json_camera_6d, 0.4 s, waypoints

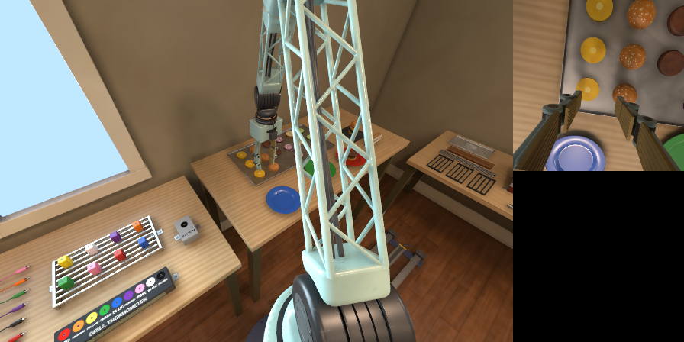R 43 -43 1028, 1 72 70, 82 -41 40, 67. Camera 765, 0 -72 -69
{"arm": {"position": [0.043, -0.043, 1.028], "rotation": [-0.573, -0.567, 0.592, 0.819, -0.408, 0.402], "gripper": 0.067}}

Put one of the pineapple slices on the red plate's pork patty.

{"arm": {"position": [0.021, -0.033, 1.031], "rotation": [-0.573, -0.570, 0.589, 0.820, -0.397, 0.413], "gripper": 0.067}}
